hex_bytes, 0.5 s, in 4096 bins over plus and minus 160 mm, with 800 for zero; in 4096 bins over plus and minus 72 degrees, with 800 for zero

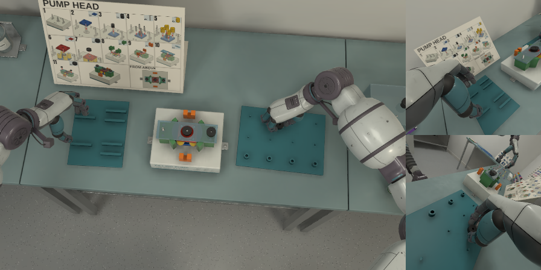R 252 1407 508, -1 100 1, -99 0 -15, 20, tips 21 36 154, 34 77 155, 9 76 155. L -354 1282 461, 19 98 -7, -32 0 -95, 66, tips 21 -14 154, 34 -101 155, 9 -101 155. Base. Camera 1437, 1 95 32, 100 -1 0

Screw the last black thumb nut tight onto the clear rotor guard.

80980F741800800800FB88198E77C87F57857D78007987CD800800800800800800714800800800800800800800800800800800800
